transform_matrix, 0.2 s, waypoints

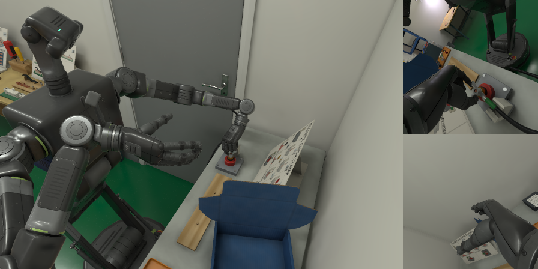R 425 -16 565, 41 90 -14, 90 -42 -14, 96, tips 15 -12 123, 21 106 124, 4 106 125, -13 107 122, -28 104 102. L 406 431 96, 19 -9 -98, 42 91 0, 14, tips 15 -26 125, 16 -67 125, 6 -43 74, -10 -41 66, -22 -39 60. Base. Camera 678 -413 962, -34 67 -66, 89 45 0
right matrix: 0.180 0.896 0.405 0.425 0.066 -0.422 0.904 -0.016 0.981 -0.136 -0.135 0.565; gripper: 0.096; thumb: 0.015 -0.012 0.123; index: 0.021 0.106 0.124; middle: 0.004 0.106 0.125; ring: -0.013 0.107 0.122; little: -0.028 0.104 0.102
left matrix: -0.889 0.418 0.186 0.406 0.408 0.909 -0.090 0.431 -0.207 -0.004 -0.978 0.096; gripper: 0.014; thumb: 0.015 -0.026 0.125; index: 0.016 -0.067 0.125; middle: 0.006 -0.043 0.074; ring: -0.010 -0.041 0.066; little: -0.022 -0.039 0.060
base: 0.000 0.000 0.000

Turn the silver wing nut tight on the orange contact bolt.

right matrix: 0.179 0.897 0.405 0.425 0.066 -0.421 0.904 -0.016 0.982 -0.135 -0.135 0.565
left matrix: -0.886 0.426 0.184 0.406 0.416 0.905 -0.093 0.431 -0.206 -0.006 -0.979 0.097; gripper: 0.013; thumb: 0.014 -0.027 0.124; index: 0.016 -0.066 0.125; little: -0.021 -0.039 0.060
